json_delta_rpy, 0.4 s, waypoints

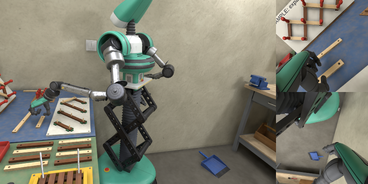R -55 -261 -18, -94 -18 -28, 29 -4 -95, 96, tips 15 -12 123, 21 106 124, 4 106 125, -13 107 122, -28 104 102. L 305 500 43, 2 1 -100, -85 -53 -2, 17, tips 17 -24 106, 17 -70 107, 6 -43 75, -10 -40 66, -22 -39 60. Base. Camera -528 1099 557, 36 -87 -34, -91 -41 9

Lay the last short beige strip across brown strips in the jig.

{"right": {"position": {"x": 0.1, "y": 0.0, "z": 0.1}, "thumb": {"thumb_x": -0.1, "thumb_y": 0.0, "thumb_z": 0.0}, "index": {"index_x": 0.0, "index_y": -0.1, "index_z": 0.0}, "middle": {"middle_x": 0.0, "middle_y": -0.1, "middle_z": 0.0}, "ring": {"ring_x": 0.0, "ring_y": -0.1, "ring_z": 0.0}}, "left": {"position": {"x": 1.2, "y": 0.7, "z": -6.5}, "rotation": {"roll": 0.0, "pitch": 0.0, "yaw": 7.5}, "thumb": {"thumb_x": 0.6, "thumb_y": 0.1, "thumb_z": -0.1}, "index": {"index_x": 0.0, "index_y": -0.2, "index_z": 0.1}, "middle": {"middle_x": 0.0, "middle_y": 0.4, "middle_z": -0.1}, "ring": {"ring_x": 0.0, "ring_y": 0.1, "ring_z": -0.1}, "little": {"little_x": 0.2, "little_y": 0.1, "little_z": 0.0}}, "base": {"forward": 0.1, "left": 0.0, "turn_left": 0.0}}
